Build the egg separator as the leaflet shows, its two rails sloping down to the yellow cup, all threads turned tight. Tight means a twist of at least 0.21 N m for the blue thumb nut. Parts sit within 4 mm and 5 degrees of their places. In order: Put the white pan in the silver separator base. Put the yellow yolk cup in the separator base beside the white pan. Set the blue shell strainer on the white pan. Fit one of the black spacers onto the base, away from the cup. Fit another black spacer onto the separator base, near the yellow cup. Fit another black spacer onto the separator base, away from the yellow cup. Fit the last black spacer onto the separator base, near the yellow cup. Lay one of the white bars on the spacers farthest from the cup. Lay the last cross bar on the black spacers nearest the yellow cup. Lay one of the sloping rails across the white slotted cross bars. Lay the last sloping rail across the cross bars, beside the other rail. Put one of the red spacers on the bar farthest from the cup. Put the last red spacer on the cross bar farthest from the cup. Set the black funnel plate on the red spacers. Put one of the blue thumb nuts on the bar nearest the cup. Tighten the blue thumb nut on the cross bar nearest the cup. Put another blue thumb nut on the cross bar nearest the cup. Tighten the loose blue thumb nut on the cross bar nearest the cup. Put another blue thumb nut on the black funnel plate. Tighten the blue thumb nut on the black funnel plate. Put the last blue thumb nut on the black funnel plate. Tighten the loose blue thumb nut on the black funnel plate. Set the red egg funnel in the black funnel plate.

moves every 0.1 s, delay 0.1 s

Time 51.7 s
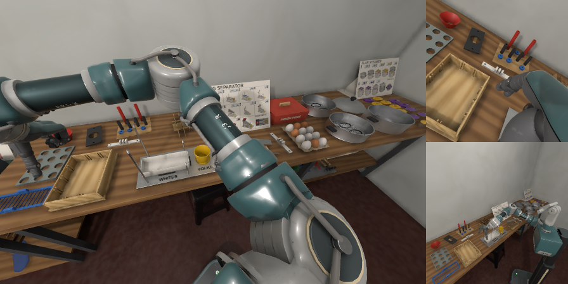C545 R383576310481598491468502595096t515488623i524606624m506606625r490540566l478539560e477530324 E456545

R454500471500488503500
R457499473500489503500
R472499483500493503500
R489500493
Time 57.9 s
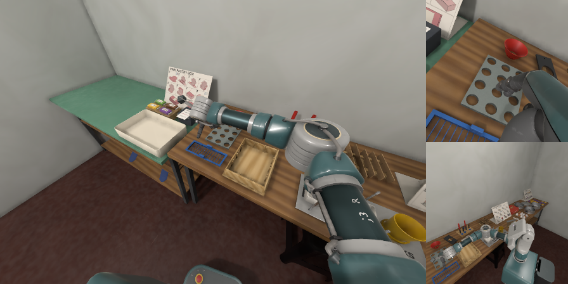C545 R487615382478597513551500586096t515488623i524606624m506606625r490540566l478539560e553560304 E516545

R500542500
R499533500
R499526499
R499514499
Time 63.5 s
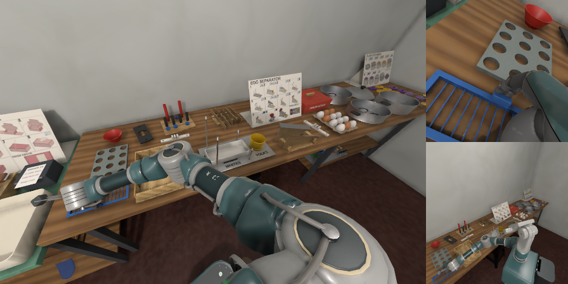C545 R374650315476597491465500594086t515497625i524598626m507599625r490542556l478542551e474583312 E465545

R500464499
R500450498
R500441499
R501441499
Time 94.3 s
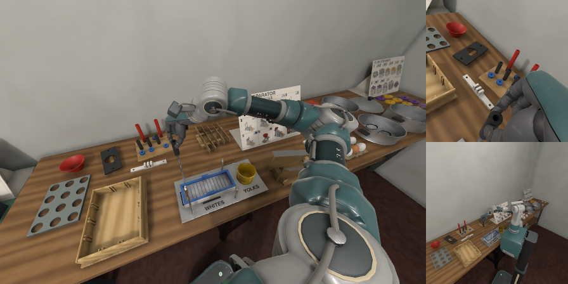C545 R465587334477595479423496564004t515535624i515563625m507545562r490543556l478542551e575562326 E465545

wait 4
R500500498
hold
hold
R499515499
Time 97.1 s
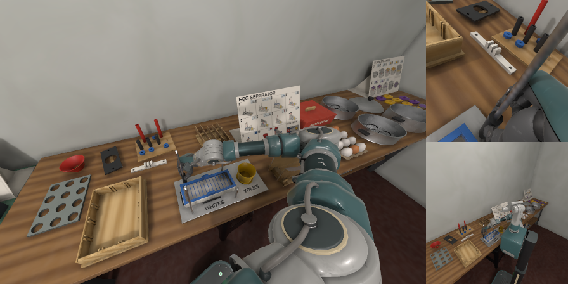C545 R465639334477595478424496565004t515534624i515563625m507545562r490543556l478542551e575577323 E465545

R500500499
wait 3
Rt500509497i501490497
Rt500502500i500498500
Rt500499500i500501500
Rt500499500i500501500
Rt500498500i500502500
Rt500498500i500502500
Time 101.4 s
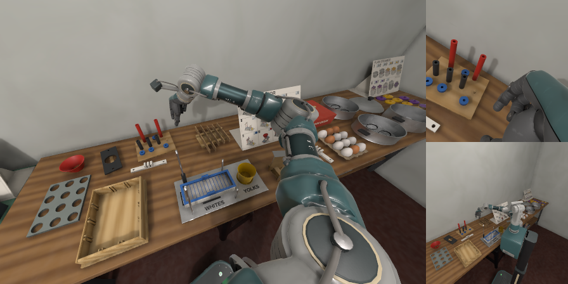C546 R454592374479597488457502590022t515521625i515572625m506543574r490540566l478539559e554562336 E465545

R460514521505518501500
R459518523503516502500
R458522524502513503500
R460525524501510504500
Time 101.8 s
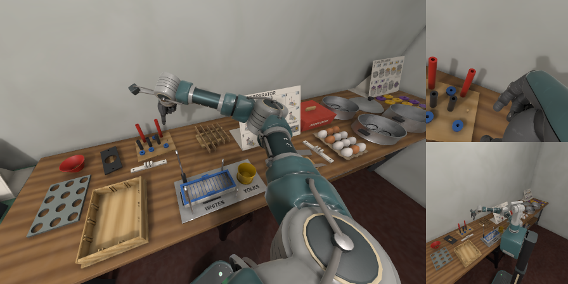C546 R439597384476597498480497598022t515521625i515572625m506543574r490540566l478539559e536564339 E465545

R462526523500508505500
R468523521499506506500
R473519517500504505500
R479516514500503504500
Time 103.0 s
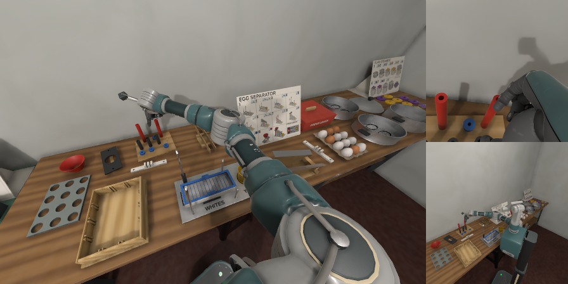C546 R416613399466594501496497600022t515521625i515572625m506543574r490540566l478539559e509570335 E465545

R499540497500501500500
R499543498
R500536499
R500529498
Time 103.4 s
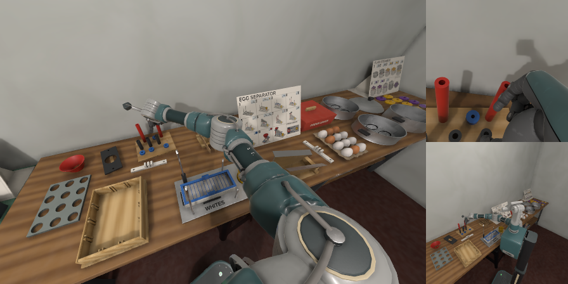C546 R416626399466594501497498600022t515521625i515572625m506543574r490540566l478539559e507576334 E465545

R500522498
R500517498
R501514498
R501513498
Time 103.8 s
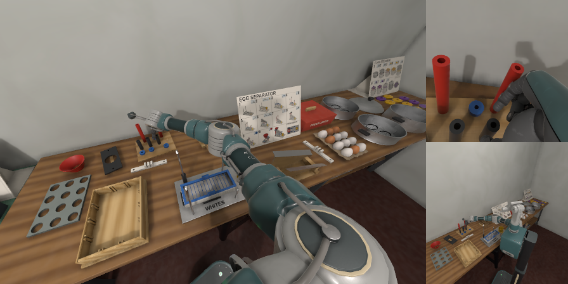C546 R415636399465594501497498600022t515521625i515572625m506543574r490540566l478539559e506580332 E465545

R500509499
R499505499
R500501498
hold
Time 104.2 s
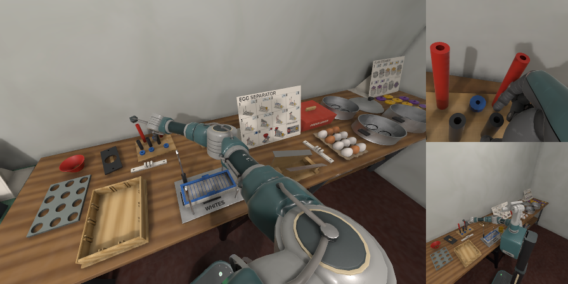C546 R415640399465594501497498600022t515521625i515572625m506543574r490540566l478539559e505582331 E465545

hold
hold
hold
R501498498
hold
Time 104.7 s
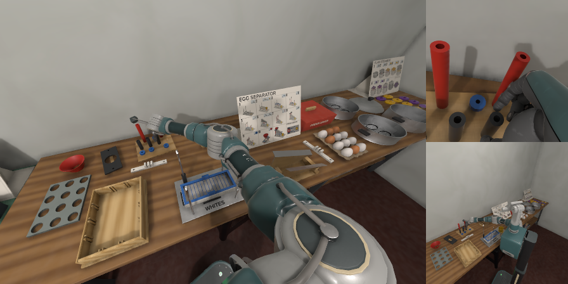C546 R416640399465594501497498600022t515521625i515572625m506543574r490540566l478539559e505582331 E465545

hold
hold
Rt500504500i500498500
Rt500506500i500496500
Rt500506500i500496500
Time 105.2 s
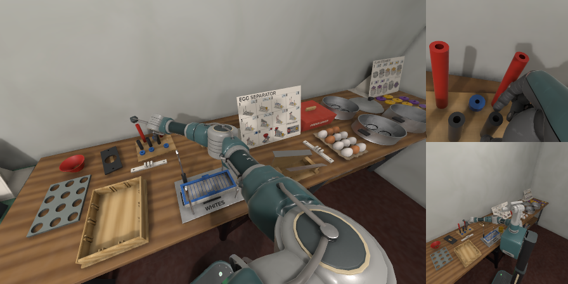C546 R416640398465594501497498600019t515523625i515571625m506543574r490540566l478539559e505582332 E465545

Rt500505500i500496500
Rt500505500i500496500
Rt500504500i500496500
Rt500504500i500495500
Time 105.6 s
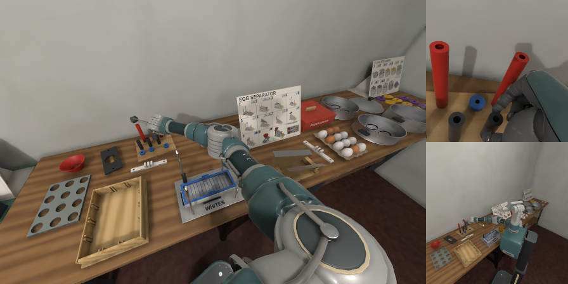C546 R416640398465594501497498600010t515530625i516567625m506543574r490540566l478539559e505582332 E465545

Rt500504500i500495500
Rt500505500i500495500
Rt500503499i500497499
Rt501509497i501491497m500500498r500500498l501500499
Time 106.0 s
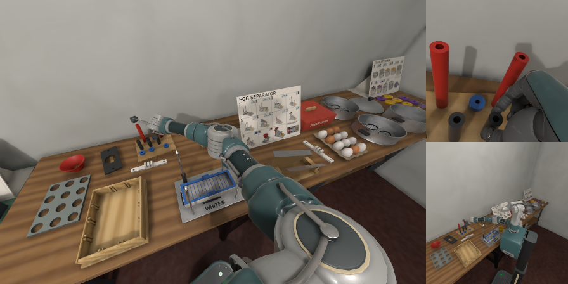C546 R416640398465594501497498600005t515533625i516563626m506543574r490540566l478539559e505582332 E465545

Rt501515494i502485494m500500497r500500497l501500497
Rt501517494i502484494m500500497r500500497
Rt501517494m500500497r500500497l501500497
Ri503484495m500500497r500500497
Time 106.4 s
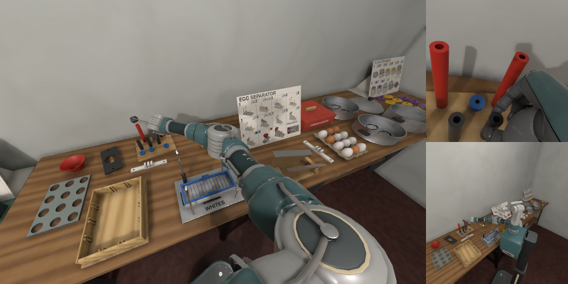C546 R416640398465594501497498600004t515534624i515562625m506544572r490540563l479539556e505582332 E465545

Rm500500497r500500497l501501498
Rm500500497r500500497l500500498
hold
Rm500500497r500501497l500500498
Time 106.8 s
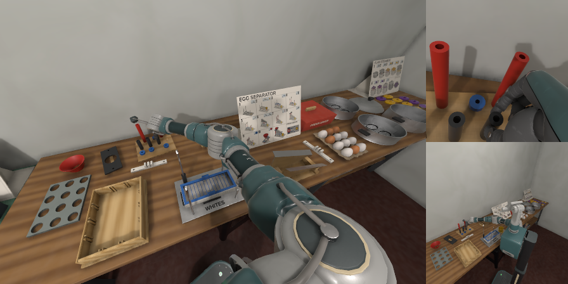C546 R416640398465594501497498600004t515534624i516562625m506544568r490540559l479540554e505582332 E465545

R501499498
Rm500500497l500501499
R501499499
Rt503516494m500501498r500502499l500501499
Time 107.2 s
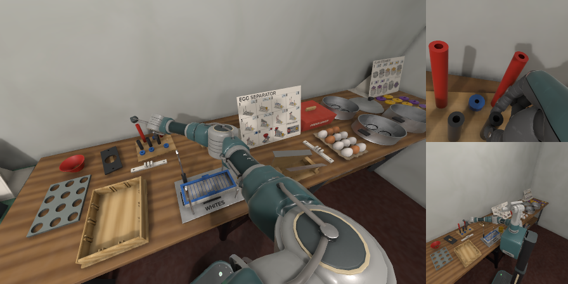C546 R416640398465594501497498600004t515534624i516562625m506544564r490541557l479540552e506582332 E465545

hold
R500498498
hold
R500493498
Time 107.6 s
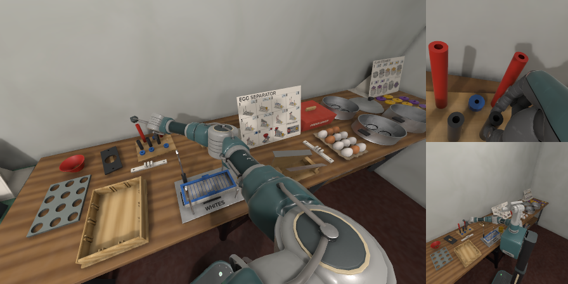C546 R416640399465594501497498600004t516534624i516562625m506545563r490542556l478541551e506582332 E465545

R500483498
R500469498
R500455498
R501448496
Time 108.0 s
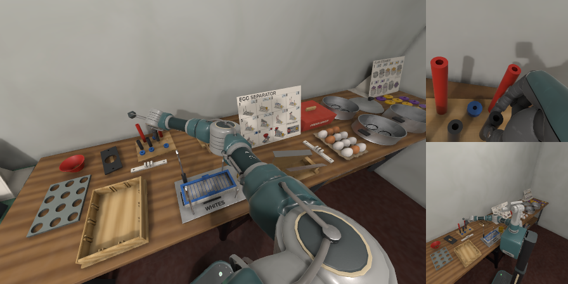C546 R416632399465594501497497600004t516534624i516562625m506545563r490542556l478541551e507579333 E465545

R503446492500501500500e508481507
R509450484500505499500
R515456475500509500500
R521462467500512500500
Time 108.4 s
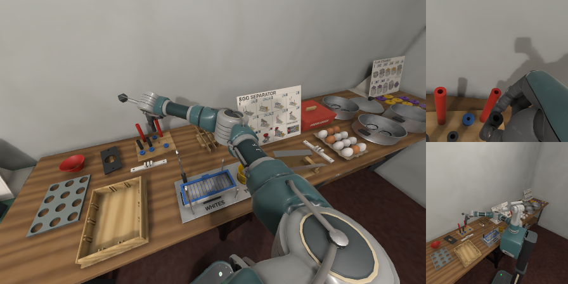C546 R419611395466594503501497600004t516534624i516562625m506545563r490542556l478541551e512571336 E465545

R524466463500514500500
R524468461499515499500
R524469461499515499500
R524469461499515499500
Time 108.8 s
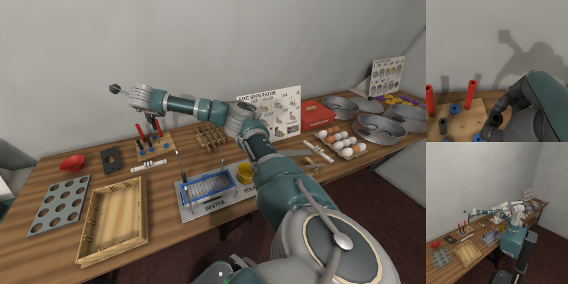C546 R428597381467594510521497598004t516534624i516562625m506545563r490542556l478541551e520566338 E465545

R524468461500515500500
R524468461500515500500e506473502
R524469461500515499500
R524468461499515499500
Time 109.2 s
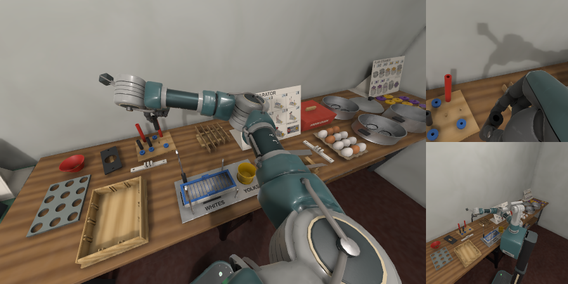C546 R438585367469593517540497591004t516534624i516562625m506545563r490542556l478541551e524559339 E465545

R523469460499515500500e505450497
R523468461499515500500e508433493
R525466461500516499500e508427487
R520475468499512499500e504448486
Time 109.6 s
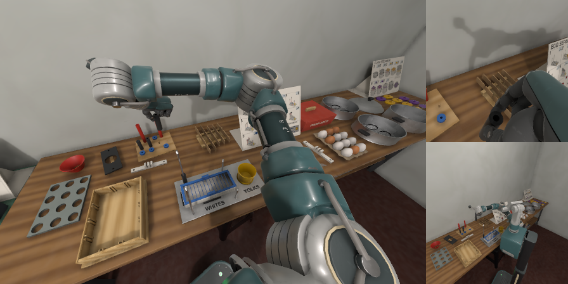C545 R448573352472593523558497581004t516534624i516562625m506545563r490542556l478541551e526541338 E465545

R510486483499507499500e503470491
hold
hold
hold
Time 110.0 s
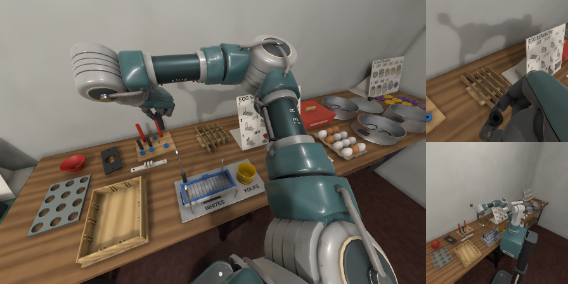C545 R453568346475594524565497576004t516534624i516562625m506545563r490542556l478541551e527527335 E465545

hold
hold
R499499497
hold
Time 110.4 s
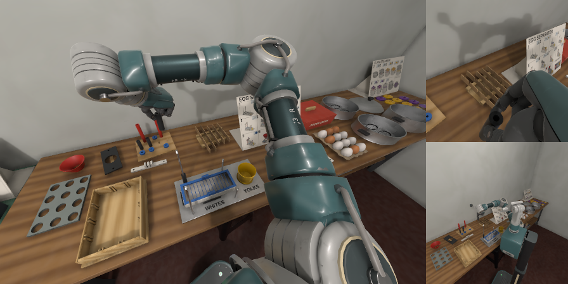C545 R453568346476594524565497576004t516534624i516562625m506545563r490542556l478541551e527527335 E465545

hold
hold
B500499499
B496495490
Rt502515496i502483494r499501499l500501500 B488487473
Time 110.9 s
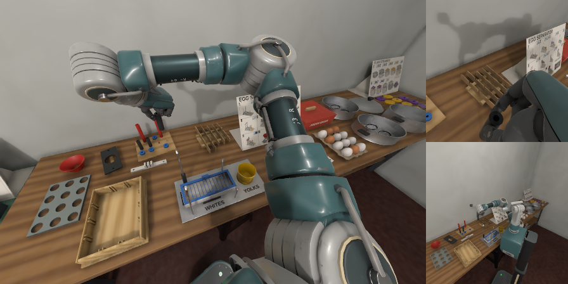C545 R452568346476594524565497576004t516534624i516562625m506545563r490542556l478541551e526527335 E465545

B479478453
B473472440
B471470435
B473472440
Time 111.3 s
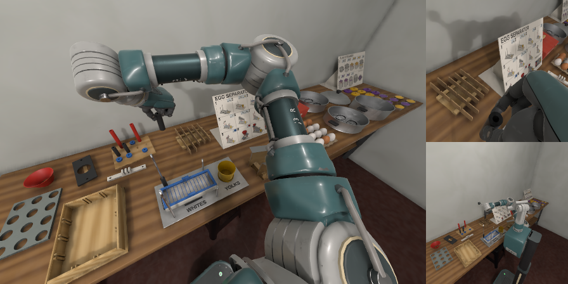C546 R453567346476594524565497576004t516534624i516561625m506545563r490543556l478542551e522527335 E465545

B479477452
B487486470
hold
hold
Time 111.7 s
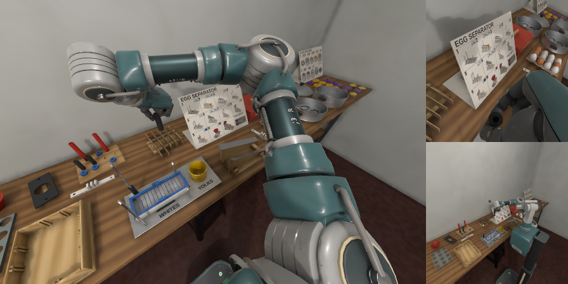C545 R451567346475594524565498576004t516534625i516562625m506545563r490543556l478542551e523527335 E465545

Rt501516494
hold
hold
hold
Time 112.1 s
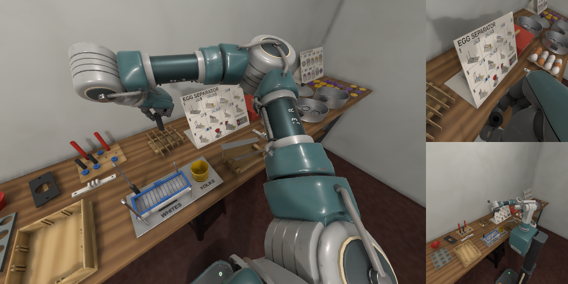C545 R452568346476594524565497576004t516534624i516562625m506545563r490543556l478542551e527527334 E465545

hold
hold
R500520499e503497499
R503540500e504492497
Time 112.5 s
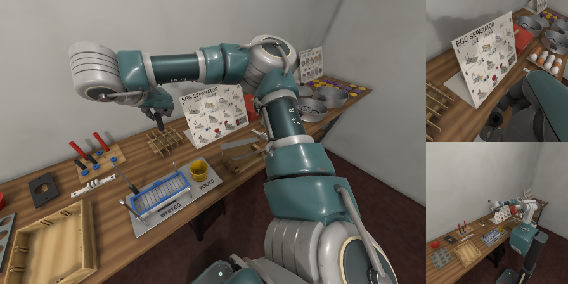C545 R452568346476594524565497576004t516534624i516562625m506545563r490543556l478542551e526527335 E465545

R505551501500500499500e501492497
R505550500e496492497
R504549500e495503501
R504546500501500499500e494514505
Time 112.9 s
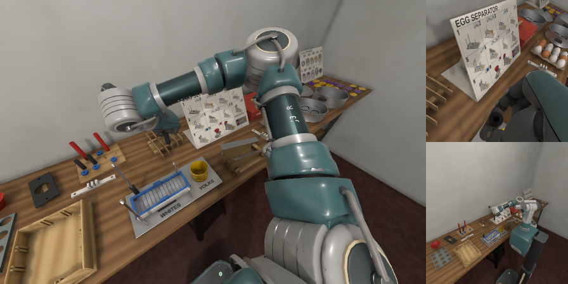C545 R454589347476594524565497576004t516534624i516562625m506545563r490543556l478542551e526524333 E465545

R503540499e494518506
R502532499
R501523499
R501518499
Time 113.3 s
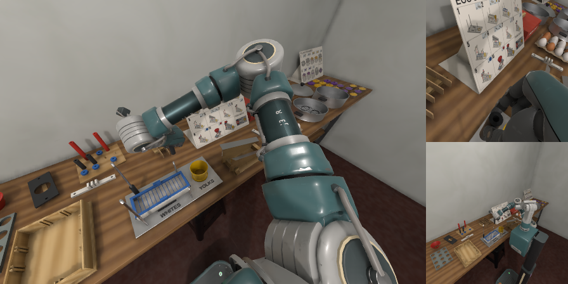C545 R456604347477594524565496576004t516534624i516562625m506545563r490543556l478542551e523529335 E465545

R500514499
R500512499
R500511498
R500510498
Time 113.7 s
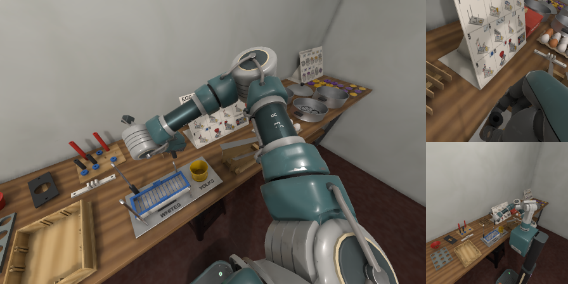C545 R456609347477594524565496576004t516534624i516562625m506545563r490543556l478542551e522533336 E465545

hold
R499501499
hold
hold
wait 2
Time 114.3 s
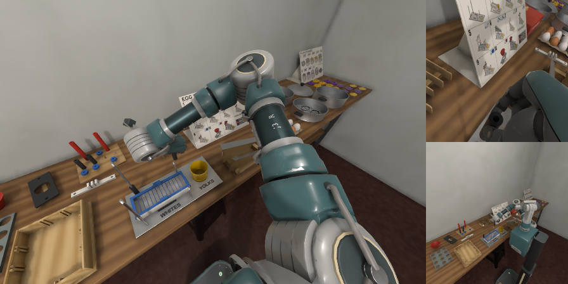C545 R456612347477594524565496576004t516534624i516562625m506545563r490543556l478542551e521534336 E465545

R500500499
R500500500
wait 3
R498502497
R495505497
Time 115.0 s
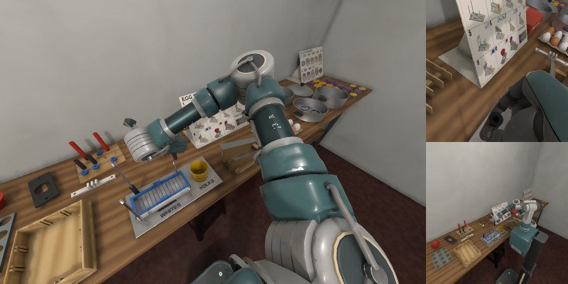C545 R456612347477594524565496576004t516534624i516562625m506545563r490543556l478542551e522534336 E465545

R494507497
R495507497499500499500
R496506497
R496505497
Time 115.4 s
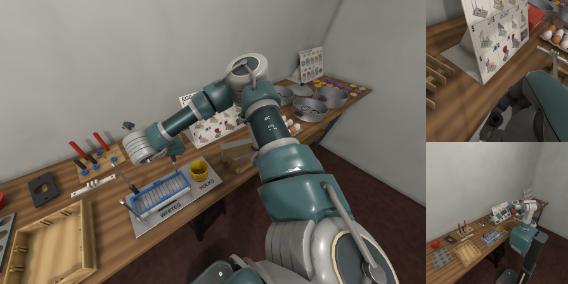C545 R454615346478595523565497576004t516534624i516562625m506545563r490543556l478542551e519536337 E465545

R497503497
hold
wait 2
R499500499
R499501499
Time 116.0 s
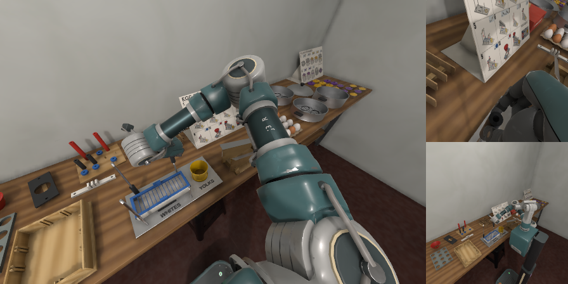C545 R453616346478595523565497576004t516534624i516562625m506545563r490543556l478542551e517537337 E465545

R500502498
R500502498
R500502499
R500502499
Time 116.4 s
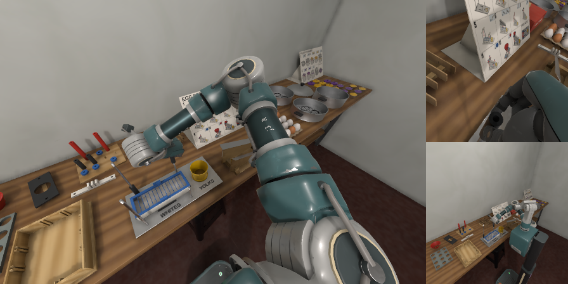C545 R453617346478595523565497576004t516534624i516562625m506545563r490543556l478542551e517537337 E465545

R500503499
R500504498
R500504498t500516495
R500504499
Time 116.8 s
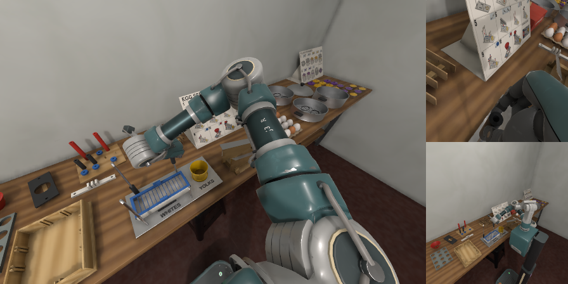C545 R453618346478595523565497576004t516534624i516562625m506545563r490543556l478542551e517538337 E465545

R500504499
R500505499
R499505498
R499505499
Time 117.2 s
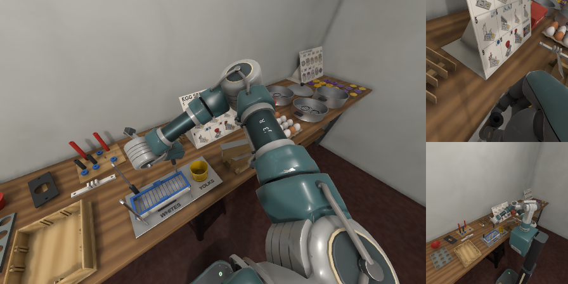C545 R453620346478595523565497576004t515534624i516562625m506545563r490543556l478542551e516539337 E465545

R500499499
hold
hold
R500500498
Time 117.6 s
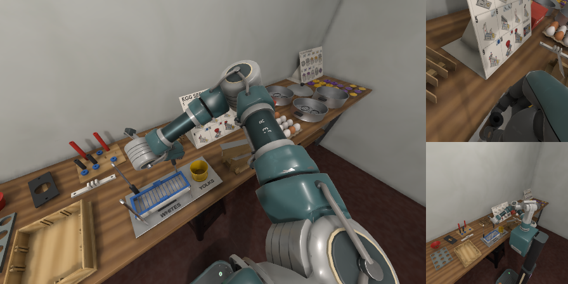C545 R453621346478595523565497576004t515534624i516562625m506545563r490543556l478542551e516540337 E465545

hold
hold
hold
R499500498
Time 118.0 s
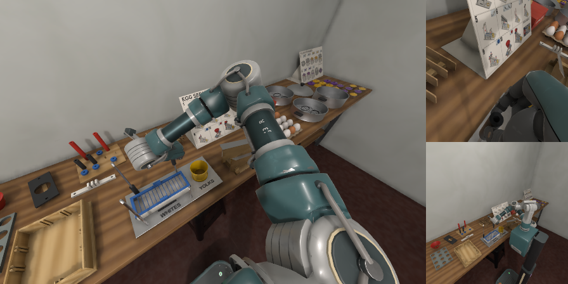C545 R453621346478595523565497576004t515534624i516562625m506545563r490543556l478542551e516540337 E465545

R499500498499499500500
R500500498
R501500499
R500501500t502516495
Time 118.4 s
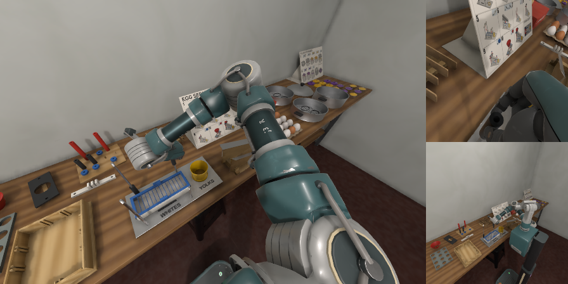C545 R453621346478595522564497577004t515534624i516562625m506545563r490543556l478542551e517540337 E465545

hold
R499501500
R499501499
R498501498
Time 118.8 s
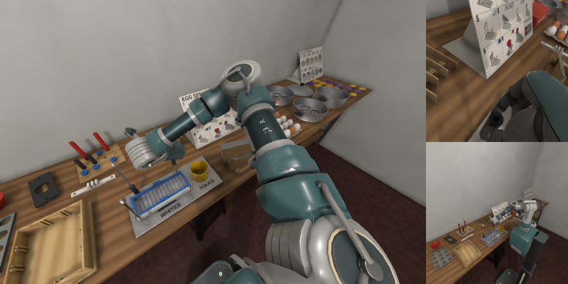C545 R453621346478595522564498577004t515534624i516562625m506545563r490543556l478542551e517540337 E465545

R499502497
hold
R501503498
hold
